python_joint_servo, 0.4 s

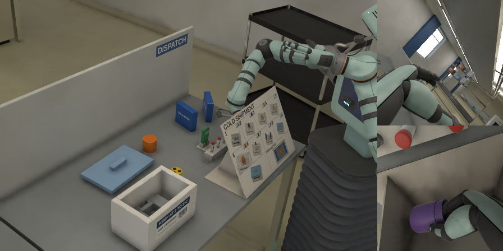R joints 41 76 -71 105 151 -46 138, 393 -203 952, 41 90 -11, -51 13 -85, 0, tips 13 32 104, 18 44 105, 4 45 105. L joints 72 51 -14 123 68 -70 149, 443 62 1507, 23 -97 8, -97 -24 -9, 81, tips 13 10 103, 18 -89 104, 3 -89 105. Torso joints 343. Base. Camera 1268 1127 2036, -36 -76 -54, -92 38 7
right.servo_j([0.719, 1.329, -1.234, 1.830, 2.627, -0.795, 2.416])
right.gripper.move(0.000)
right.move_thumb(0.013, 0.032, 0.104)
right.move_index(0.018, 0.044, 0.105)
right.move_middle(0.004, 0.045, 0.105)
left.servo_j([1.254, 0.884, -0.249, 2.139, 1.186, -1.222, 2.604])
left.gripper.move(0.081)
left.move_thumb(0.013, 0.010, 0.103)
left.move_index(0.018, -0.089, 0.104)
left.move_middle(0.003, -0.089, 0.105)
torso.move(0.343)
base.move(0.000, 0.000, 0.000)

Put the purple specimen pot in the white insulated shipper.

right.servo_j([0.891, 1.359, -1.302, 1.782, 2.585, -0.999, 2.580])
right.move_thumb(0.014, 0.047, 0.098)
right.move_index(0.017, 0.036, 0.101)
right.move_middle(0.004, 0.038, 0.102)
